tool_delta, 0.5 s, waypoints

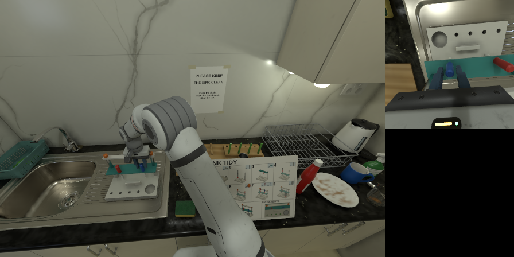R -264 611 489, 0 100 1, -100 0 -7, 28. Base. Camera 1634, 0 61 80, 100 0 0

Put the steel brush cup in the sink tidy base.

R507455456499500500540 B500500500
